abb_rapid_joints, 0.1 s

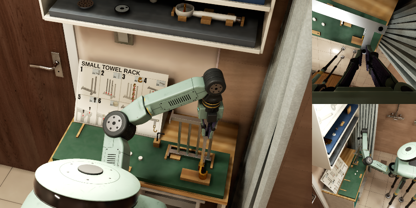R joints -16 117 67 79 66 115 -89, 660 -242 280, 0 0 -100, 27 -96 0, 8. Torso joints 609. Base. Camera -354 -265 1375, 71 15 -69, 22 -97 1
MoveAbsJ [-16.0,116.6,67.5,78.8,65.8,115.0,-89.1], vmax, fine, tool0;
g_MoveTo 8.5;
Set_torso [608.7];
Set_base [0.0,0.0,0.0];

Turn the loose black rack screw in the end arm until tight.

MoveAbsJ [-16.4,116.1,66.6,79.1,66.2,115.7,-57.6], vmax, fine, tool0;
g_MoveTo 0.4;
Set_torso [607.7];
Set_base [-0.1,0.0,0.0];
